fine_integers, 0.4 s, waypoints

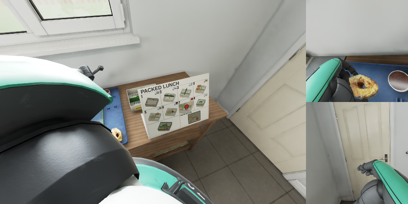R 472 -161 1376, 67 44 -60, 69 -65 30, 96, tips 15 -12 123, 21 106 124, 4 106 125, -13 107 122, -28 104 102. L 194 732 960, 0 1 -100, 19 -98 -1, 39, tips 15 -8 124, 15 -79 125, 6 -45 64, -10 -41 57, -22 -41 52. Base. Head 40 48. Camera 66 51 1456, 50 43 -75, 64 -77 -1
47213,-16115,137574,-24245,-12623,-13604,9600,1494,-1203,12307,2112,10564,12424,394,10632,12533,-1255,10667,12163,-2815,10435,10223,19413,73191,96038,-31140,-3058,-62,3859,1527,-840,12422,1508,-7948,12512,617,-4451,6361,-960,-4140,5729,-2169,-4098,5181,0,0,0,6987,8382

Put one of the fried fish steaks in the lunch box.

47173,-16114,137600,-24226,-12614,-13639,9600,1492,-1200,12307,2112,10562,12425,393,10631,12533,-1256,10666,12164,-2815,10434,10224,21121,70383,96519,-30215,-8047,-83,2312,1582,-1629,12463,1614,-7253,12464,618,-4416,6383,-1013,-4195,5675,-2094,-3975,5291,-23,18,0,6987,8381
